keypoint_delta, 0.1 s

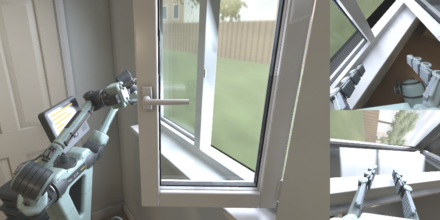R -44 195 782, 92 -26 -28, -29 -96 -5, 48. L -53 420 1077, 59 79 -16, -25 0 -97, 116. Camera 1686, 0 33 94, 100 0 0

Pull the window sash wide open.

R496499475501501502501501502 L500500500
